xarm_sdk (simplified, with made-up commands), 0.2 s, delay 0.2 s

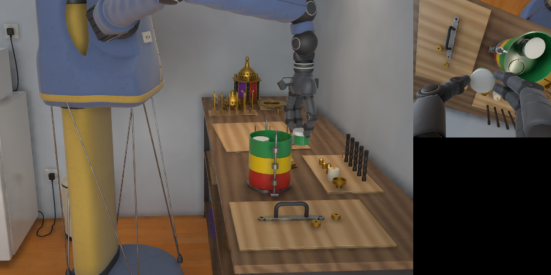R 764 -440 240, 2 0 -100, -47 88 -1, 48, tips 0 -36 177, 15 33 178, -15 35 178. Base. Camera 753 -2024 677, -17 94 -29, 98 18 0
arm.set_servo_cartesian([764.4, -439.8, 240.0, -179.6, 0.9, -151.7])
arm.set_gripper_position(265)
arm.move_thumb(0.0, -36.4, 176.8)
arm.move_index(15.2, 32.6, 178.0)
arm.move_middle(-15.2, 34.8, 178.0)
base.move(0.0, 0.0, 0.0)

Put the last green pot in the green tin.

arm.set_servo_cartesian([711.4, -360.2, 277.3, -180.2, 0.4, -151.7])
arm.set_gripper_position(182)
arm.move_thumb(0.0, -28.8, 174.8)
arm.move_index(15.2, 27.6, 177.0)
arm.move_middle(-15.2, 27.7, 176.3)
